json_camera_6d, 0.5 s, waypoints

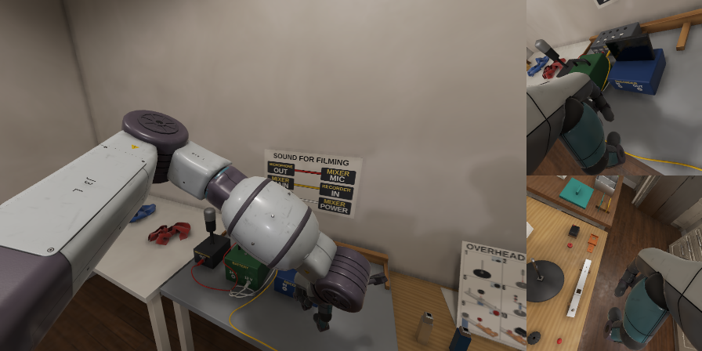R 597 271 266, -19 87 46, 73 44 -52, 11, tips 24 36 133, 26 80 135, 9 55 93. L 127 370 543, 2 96 26, 37 24 -90, 11, tips 24 -36 133, 26 -80 135, 9 -54 93. Base. Head 26 18. Camera 674, 0 -95 -31
{"right": {"position": [0.597, 0.271, 0.266], "rotation": [0.652, -0.233, 0.721, 0.733, 0.438, -0.521], "gripper": 0.011, "thumb": [0.024, 0.036, 0.133], "index": [0.026, 0.080, 0.135], "middle": [0.009, 0.055, 0.093]}, "left": {"position": [0.127, 0.370, 0.543], "rotation": [0.930, -0.113, 0.350, 0.367, 0.238, -0.899], "gripper": 0.011, "thumb": [0.024, -0.036, 0.133], "index": [0.026, -0.080, 0.135], "middle": [0.009, -0.054, 0.093]}, "base": [0.000, 0.000, 0.000], "head": [0.458, 0.314]}

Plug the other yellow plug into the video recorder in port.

{"right": {"position": [0.597, 0.272, 0.265], "rotation": [0.652, -0.233, 0.721, 0.733, 0.440, -0.520], "gripper": 0.011, "thumb": [0.024, 0.036, 0.133], "index": [0.026, 0.080, 0.135], "middle": [0.009, 0.055, 0.093]}, "left": {"position": [0.227, 0.442, 0.514], "rotation": [1.000, -0.009, 0.009, 0.011, 0.296, -0.955], "gripper": 0.011, "thumb": [0.024, -0.036, 0.133], "index": [0.026, -0.080, 0.135], "middle": [0.009, -0.055, 0.093]}, "base": [0.000, 0.000, 0.000], "head": [0.458, 0.314]}
